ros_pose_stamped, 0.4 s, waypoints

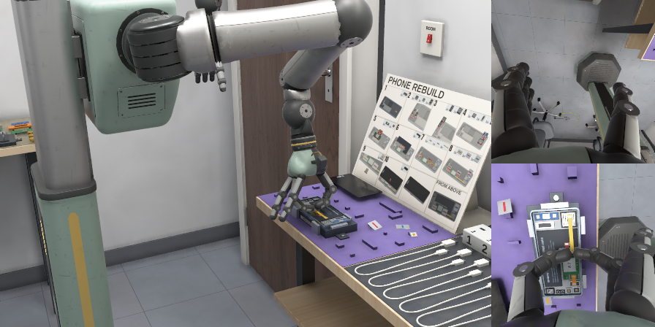R 418 -183 38, 0 -31 -95, -100 -1 0, 1, tips 0 -11 129, 23 95 136, 0 8 130, -23 97 134. L 379 349 255, 0 0 -100, 0 -100 0, 126, tips 0 76 145, 23 -74 147, 0 -74 147, -23 -74 147. Base. Camera -225 -1324 632, 36 87 -34, 92 -40 -4
right_pose: {position: {x: 0.4183, y: -0.1828, z: 0.0379}, orientation: {x: 0.702, y: -0.694, z: 0.111, w: 0.113}}
right_gripper: {position: 0.0013}
right_thumb: {thumb_x: 0.0000, thumb_y: -0.0112, thumb_z: 0.1290}
right_index: {index_x: 0.0230, index_y: 0.0951, index_z: 0.1355}
right_middle: {middle_x: 0.0000, middle_y: 0.0078, middle_z: 0.1304}
right_ring: {ring_x: -0.0230, ring_y: 0.0966, ring_z: 0.1339}
left_pose: {position: {x: 0.3793, y: 0.3493, z: 0.2545}, orientation: {x: -1.000, y: 0.000, z: 0.001, w: 0.000}}
left_gripper: {position: 0.1261}
left_thumb: {thumb_x: 0.0000, thumb_y: 0.0757, thumb_z: 0.1449}
left_index: {index_x: 0.0230, index_y: -0.0740, index_z: 0.1466}
left_middle: {middle_x: 0.0000, middle_y: -0.0740, middle_z: 0.1466}
left_ring: {ring_x: -0.0230, ring_y: -0.0740, ring_z: 0.1466}
base: {forward: 0.0000, left: 0.0000, turn_left: 0.000}

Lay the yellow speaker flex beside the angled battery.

right_pose: {position: {x: 0.4151, y: -0.1749, z: 0.0339}, orientation: {x: 0.699, y: -0.698, z: 0.108, w: 0.116}}
right_gripper: {position: 0.0006}
right_thumb: {thumb_x: 0.0000, thumb_y: -0.0105, thumb_z: 0.1286}
right_index: {index_x: 0.0230, index_y: 0.1001, index_z: 0.1306}
right_middle: {middle_x: 0.0000, middle_y: 0.0063, middle_z: 0.1299}
right_ring: {ring_x: -0.0230, ring_y: 0.0979, ring_z: 0.1327}
left_pose: {position: {x: 0.3793, y: 0.3487, z: 0.2546}, orientation: {x: -1.000, y: -0.001, z: 0.001, w: 0.001}}
base: {forward: 0.0000, left: -0.0003, turn_left: 0.000}
